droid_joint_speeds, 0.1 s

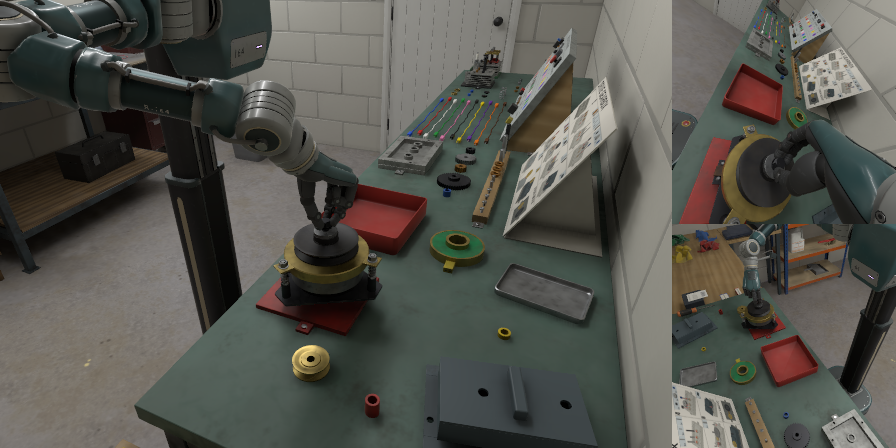R joints 80 84 -98 111 113 -49 -54, 421 -275 165, -1 0 -100, 38 92 -1, 9, tips 14 35 124, 25 60 126, 6 59 125, -10 42 56, -22 42 51. Torso joints 824. Base. Camera 713 -849 534, -37 78 -51, 91 42 -2

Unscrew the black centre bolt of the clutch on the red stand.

[0.47, -0.64, -0.37, -0.70, 0.57, -1.34, -1.88, 1.00, -0.001, 0.010, 0.000, 0.000, 0.000, 0.000, 0.000, -0.010, 0.000, 0.000, 0.000, 0.000, 0.000, 0.000, 0.000, -0.026, 0.000, 0.000, 0.00]
